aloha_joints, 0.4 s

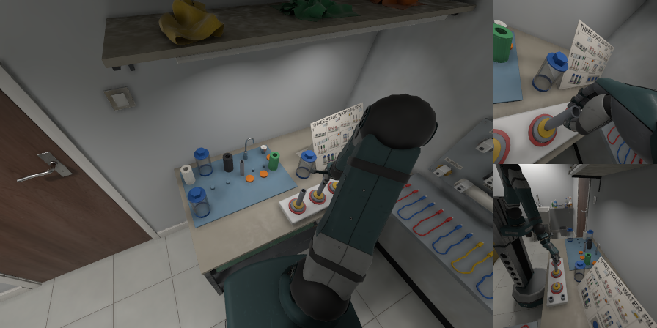R joints 37 32 125 -13 0, 468 -290 180, 0 0 -100, 80 -60 0, 17, tips 15 31 124, 24 63 125, 6 63 125. Torso joints 704. Base. Head -10 49. Camera 17 159 893, 65 -11 -75, -17 -98 0
[0.649, 0.551, 2.176, -0.234, 0.000, 0.18, 0.015, 0.031, 0.124, 0.024, 0.063, 0.125, 0.006, 0.063, 0.125, 0.704, 0.000, 0.000, 0.000, -0.175, 0.854]

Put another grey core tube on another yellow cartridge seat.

[0.649, 0.590, 2.174, -0.272, 0.000, 0.02, 0.016, 0.045, 0.120, 0.022, 0.055, 0.122, 0.006, 0.057, 0.122, 0.704, 0.000, 0.000, 0.000, -0.174, 0.854]
